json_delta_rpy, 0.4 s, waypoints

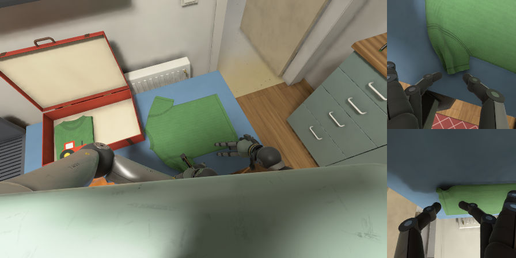R 397 -230 52, 59 18 -79, -28 96 1, 34, tips 0 -30 144, 23 102 130, 0 22 146, -23 99 132. L 274 -6 54, 33 20 -92, 50 -86 -1, 40, tips 0 32 145, 23 -102 129, 0 -26 146, -23 -103 129. Base. Head -5 64. Camera 114 -6 801, 44 -4 -90, -8 -100 0

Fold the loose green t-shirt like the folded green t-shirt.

{"right": {"position": {"x": 0.7, "y": -0.2, "z": -16.4}, "grip": 0.30, "thumb": {"thumb_x": 0.0, "thumb_y": 1.5, "thumb_z": 0.1}, "index": {"index_x": 0.0, "index_y": 1.3, "index_z": -1.4}, "middle": {"middle_x": 0.0, "middle_y": 4.9, "middle_z": 0.4}, "ring": {"ring_x": 0.0, "ring_y": 3.5, "ring_z": -3.3}}, "left": {"position": {"x": 2.2, "y": -0.2, "z": -13.8}, "thumb": {"thumb_x": 0.0, "thumb_y": -1.9, "thumb_z": 0.0}, "index": {"index_x": 0.0, "index_y": -0.1, "index_z": -0.1}, "middle": {"middle_x": 0.0, "middle_y": -1.3, "middle_z": 0.0}, "ring": {"ring_x": 0.0, "ring_y": 1.1, "ring_z": 0.4}}, "base": {"forward": 0.1, "left": -0.1, "turn_left": 0.0}}
